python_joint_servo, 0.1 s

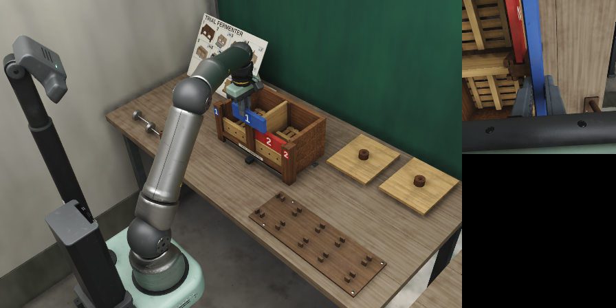R joints -9 34 20 76 -11 72 119, 589 217 239, 0 0 -100, -100 0 0, 14. Torso joints 504. Base. Camera -275 -809 1234, 45 60 -66, 74 -66 -9
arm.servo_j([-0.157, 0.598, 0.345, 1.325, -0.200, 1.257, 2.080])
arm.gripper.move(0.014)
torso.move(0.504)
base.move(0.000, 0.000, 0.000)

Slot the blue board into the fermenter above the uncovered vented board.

arm.servo_j([-0.256, 0.689, 0.334, 1.150, -0.215, 1.337, 2.138])
arm.gripper.move(0.000)
